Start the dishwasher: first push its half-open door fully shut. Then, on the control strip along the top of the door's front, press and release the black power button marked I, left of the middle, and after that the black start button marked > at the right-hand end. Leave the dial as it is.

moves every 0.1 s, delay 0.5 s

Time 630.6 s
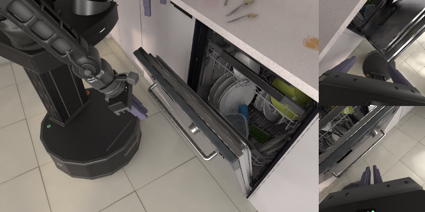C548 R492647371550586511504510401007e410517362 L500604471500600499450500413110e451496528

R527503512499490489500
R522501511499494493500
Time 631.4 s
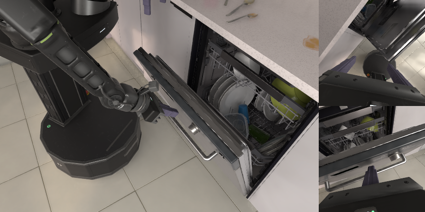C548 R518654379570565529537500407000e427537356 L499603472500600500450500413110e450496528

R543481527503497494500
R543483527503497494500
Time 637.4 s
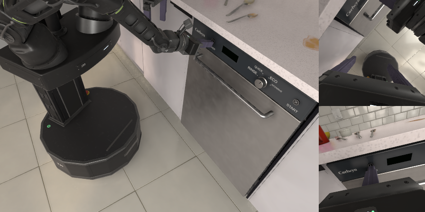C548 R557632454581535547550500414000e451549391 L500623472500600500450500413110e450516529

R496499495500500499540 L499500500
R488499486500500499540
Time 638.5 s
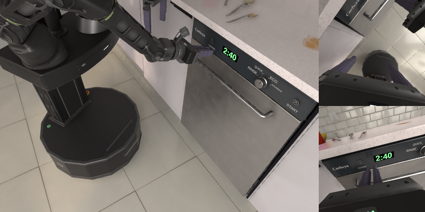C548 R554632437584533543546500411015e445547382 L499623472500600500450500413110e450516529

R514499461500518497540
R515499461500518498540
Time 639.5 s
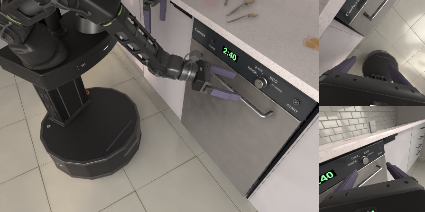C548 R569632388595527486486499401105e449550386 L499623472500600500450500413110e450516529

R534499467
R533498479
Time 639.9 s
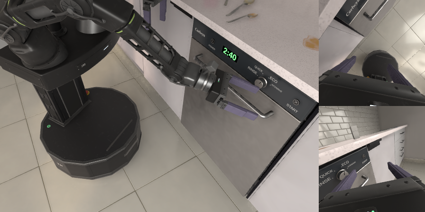C548 R580632367591525467466500406110e455558389 L500623472500600500450500413110e450516529

R512499506
R508498507
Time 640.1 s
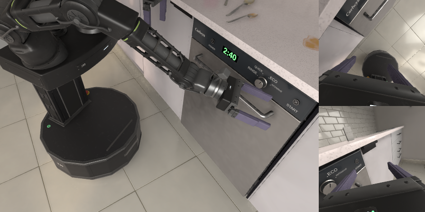C548 R587632359590524464463500407110e458565388 L499623472500600500450500413110e450516529

R505499505
R504499503
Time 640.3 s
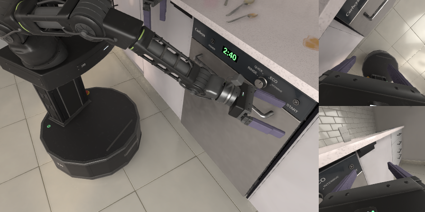C548 R595632353590524464463500407110e460574389 L499623472500600500450500413110e450516529

R504499504
R503499503
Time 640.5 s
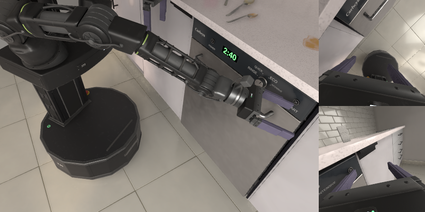C548 R600632353590524464463500407110e462581392 L499623472500600500450500413110e450516529

hold
R503499503
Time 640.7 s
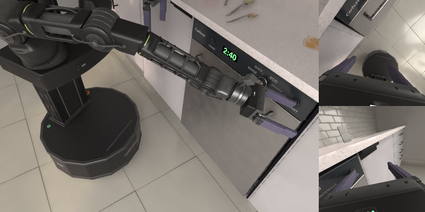C548 R602631354590524464463500407109e463583394 L499623472500600500450500413110e450516529

hold
hold
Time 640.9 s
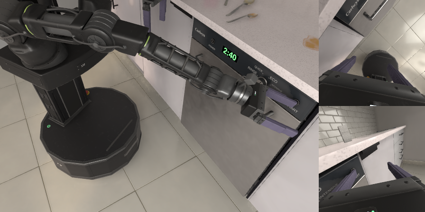C548 R602631354590524465463500407109e463585395 L499623472500600500450500413110e450516529

hold
hold
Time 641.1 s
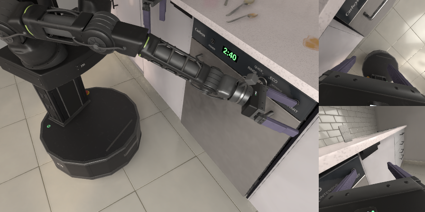C548 R603631354591524465464500407108e463586395 L499623472500600500450500413110e450516529

R494497498
R483496493
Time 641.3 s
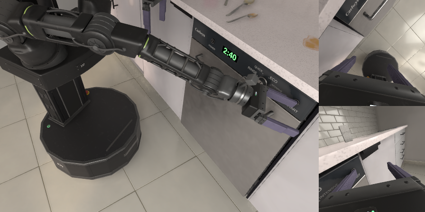C548 R603632354591524466465500406107e463587395 L499623472500600500450500413110e450516529

R473497493
R467495493
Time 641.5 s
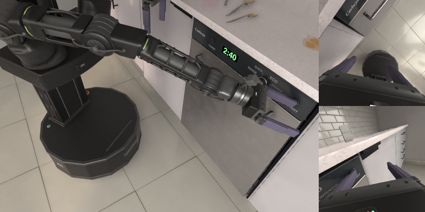C548 R603632355591525467466502406107e463588394 L499623472500600500450500413110e450516529

R464493496
R465493501
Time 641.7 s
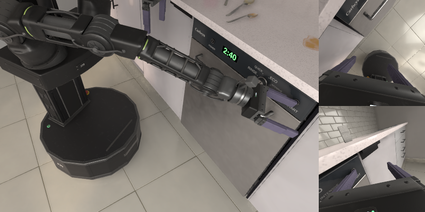C548 R603632355591525467465505406107e463588394 L499623472500600500450500413110e450516529

R467492507
R470491511
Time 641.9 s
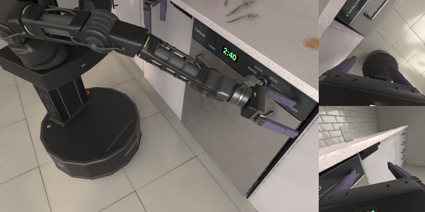C548 R601632354591524467466500406110e462581392 L500623472500600500450500413110e450516529

R475491514 L500499501
R480492513
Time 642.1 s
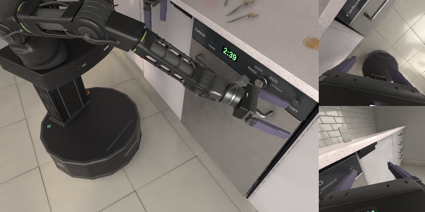C548 R594631352591524465464500407110e460572388 L500623472500600500450500413110e450516529

R485494510
R489496507
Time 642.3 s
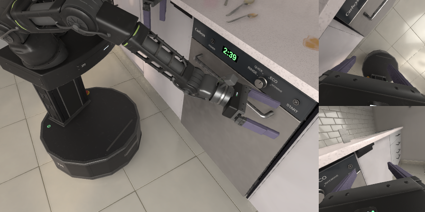C548 R586630352590524464463500407110e456564386 L499623472500600500450500413110e450516529

R494498504
R498498502 L499500500
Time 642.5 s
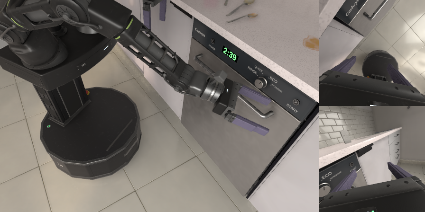C548 R579628354590524464463500407110e453558385 L499623472500600500450500413110e450516529

hold
hold
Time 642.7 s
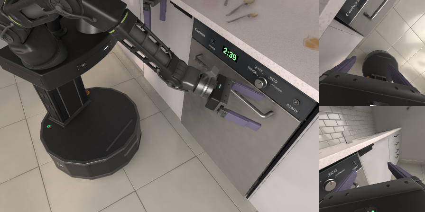C548 R575626357590524464463500407110e451553385 L499623472500600500450500413110e450516529

hold
hold
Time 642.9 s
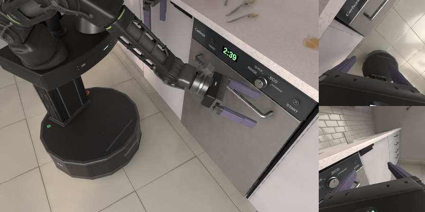C548 R573626359590524464463500407110e450551385 L500623472500600500450500413110e450516529

hold
R499498500
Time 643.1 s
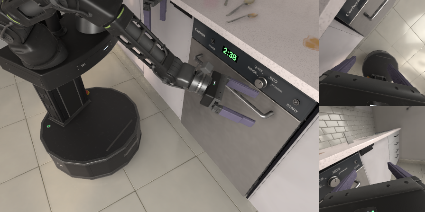C548 R572626359590524464463500407110e449551385 L500623472500600500450500413110e450516529

hold
hold
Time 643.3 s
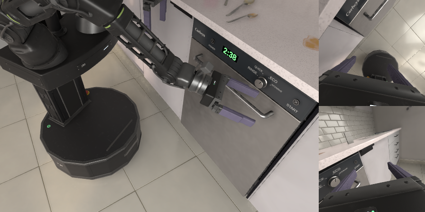C548 R572626359590524464463500407110e449551385 L500623472500600500450500413110e450516529

hold
hold
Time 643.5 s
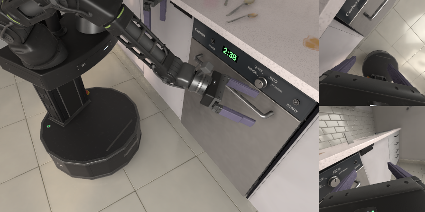C548 R572626359590524464463500407110e449551385 L499623472500600500450500413110e450516529

hold
hold
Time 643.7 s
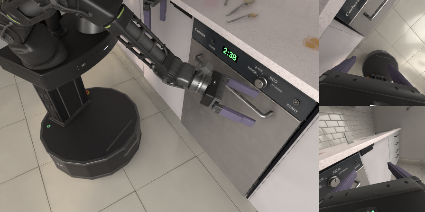C548 R572625359590524464463500407110e449551385 L500623472500600500450500413110e450516529

hold
hold
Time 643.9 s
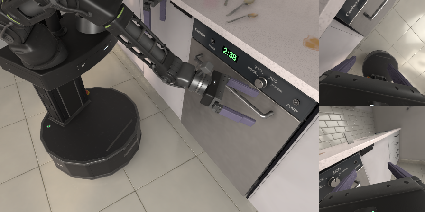C548 R572625359590524464463500407110e449551385 L500623472500600500450500413110e450516529

hold
hold
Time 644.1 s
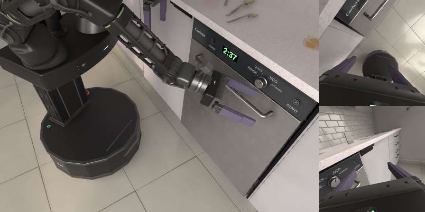C548 R572625359590524464463500407110e449551385 L500623472500600500450500413110e450516529

hold
hold
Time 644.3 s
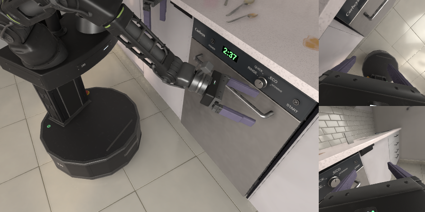C548 R572625359590524464463500407110e449551385 L500623472500600500450500413110e450516529

hold
hold
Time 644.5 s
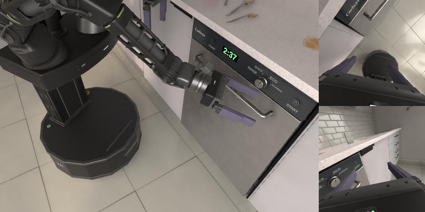C548 R572625359590524464463500407110e449551385 L500623472500600500450500413110e450516529

hold
hold
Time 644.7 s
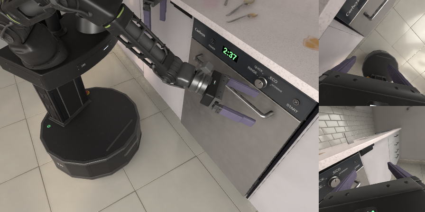C548 R572625359590524464463500407110e449551385 L500623472500600500450500413110e450516529

hold
hold
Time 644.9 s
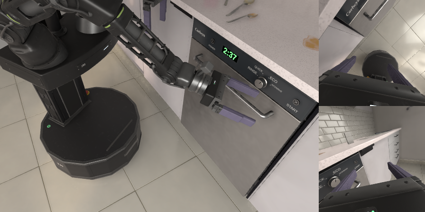C548 R572625359590524464463500407110e449551385 L500623472500600500450500413110e450516529

hold
hold
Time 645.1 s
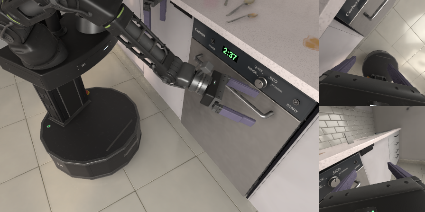C548 R572625359590524464463500407110e449551385 L500623472500600500450500413110e450516529

hold
hold
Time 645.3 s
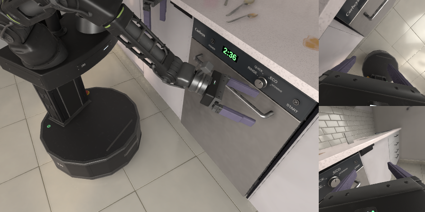C548 R572625359590524464463500407110e449551385 L500623472500600500450500413110e450516529

hold
hold
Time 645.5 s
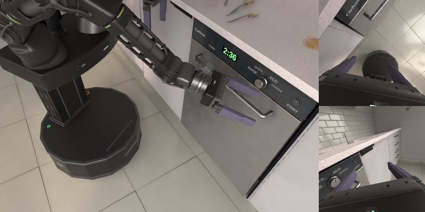C548 R572625359590524464463500407110e449551385 L500623472500600500450500413110e450516529

hold
hold
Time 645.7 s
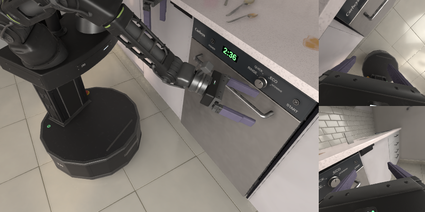C548 R572625359590524464463500407110e449551385 L500623472500600500450500413110e450516529

hold
hold
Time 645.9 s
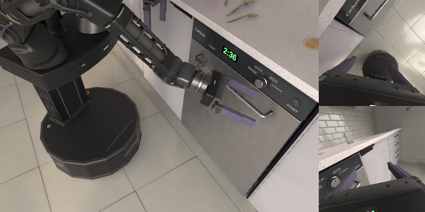C548 R572625359590524464463500407110e449551385 L500623472500600500450500413110e450516529

hold
hold
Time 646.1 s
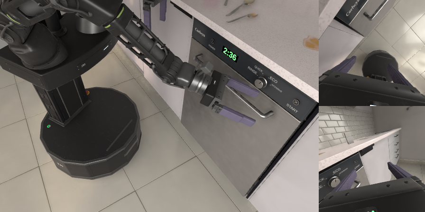C548 R572625359590524464463500407110e449551385 L500623472500600500450500413110e450516529

hold
hold
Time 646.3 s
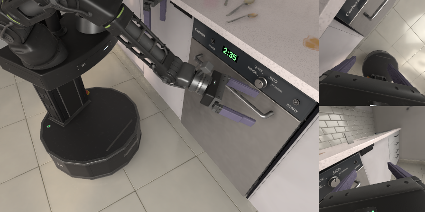C548 R572625359590524464463500407110e449551385 L500623472500600500450500413110e450516529

done
